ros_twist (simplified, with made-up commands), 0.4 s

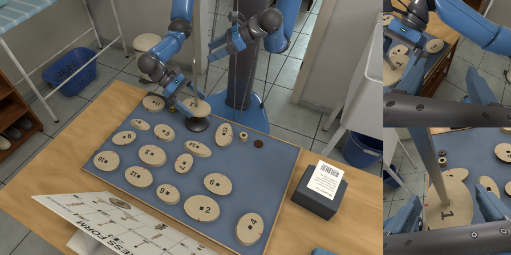R 574 59 114, 0 83 -56, 100 2 3, 93. L 414 45 235, 36 -76 -53, -91 -41 -3, 68. Base. Camera 1156 397 821, -53 -33 -78, -48 88 -5

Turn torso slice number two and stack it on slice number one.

right_twist: {linear: {x: 0.011, y: -0.102, z: 0.065}, angular: {x: 0.00, y: 0.00, z: -0.01}}
right_gripper: {position: 0.093}
left_twist: {linear: {x: 0.000, y: 0.000, z: 0.000}, angular: {x: 0.00, y: 0.00, z: 0.00}}
left_gripper: {position: 0.068}
cmd_vel: {linear: {x: 0.000, y: 0.000}, angular: {z: 0.000}}
